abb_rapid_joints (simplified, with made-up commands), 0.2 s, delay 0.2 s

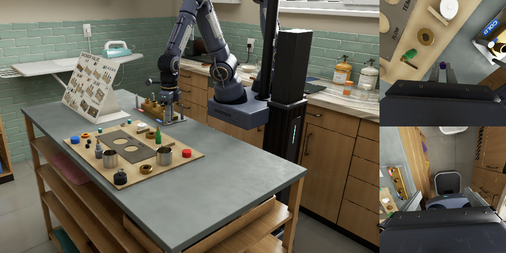R joints -50 31 0 74 -13 90 51, 371 70 346, 0 0 -100, 0 -100 0, 110. L joints 28 8 -67 121 15 36 -73, 58 520 84, 0 0 -100, 53 -85 0, 16. Torso joints 561. Base. Camera -947 1272 563, 70 -60 -38, -65 -76 1
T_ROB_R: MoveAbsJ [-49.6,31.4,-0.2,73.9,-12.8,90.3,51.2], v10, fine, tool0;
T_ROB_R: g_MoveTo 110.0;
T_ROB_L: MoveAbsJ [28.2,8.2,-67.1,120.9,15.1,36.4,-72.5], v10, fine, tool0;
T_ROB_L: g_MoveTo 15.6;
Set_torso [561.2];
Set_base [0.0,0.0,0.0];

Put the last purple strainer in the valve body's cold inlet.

T_ROB_R: MoveAbsJ [-49.6,31.5,-0.2,73.9,-12.8,90.2,51.2], v10, fine, tool0;
T_ROB_L: MoveAbsJ [12.2,-7.2,-63.7,126.7,-17.2,38.1,-17.6], v400, fine, tool0;
T_ROB_L: g_MoveTo 9.7;
Set_base [0.1,0.0,0.0];
